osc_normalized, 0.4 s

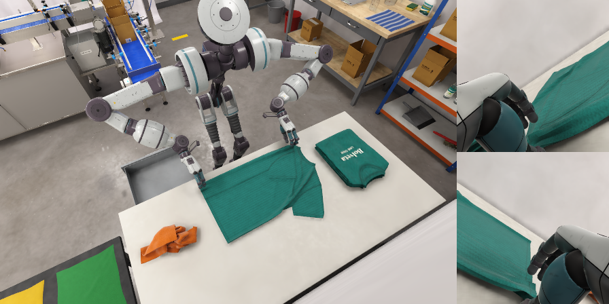R 457 -365 844, 48 0 -88, 88 1 48, 43, tips 21 23 154, 30 86 155, 6 86 154. L 454 248 843, 48 1 -88, -88 0 -48, 41, tips 21 -25 154, 29 -87 154, 6 -86 154. Base. Camera 1179 -477 2094, -54 23 -81, 44 89 -5

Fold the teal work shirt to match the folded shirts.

[-0.056, -0.025, 0.086, -0.002, 0.032, -0.003, 0.39, 0.007, 0.042, -0.007, 0.000, 0.000, 0.000, 0.000, 0.000, 0.000, 0.000, 0.000, 0.000, 0.000, 0.000, 0.000, 0.38, 0.000, -0.015, -0.006, 0.000, 0.000, 0.000, 0.000, 0.000, 0.000, 0.000, 0.000, 0.000]
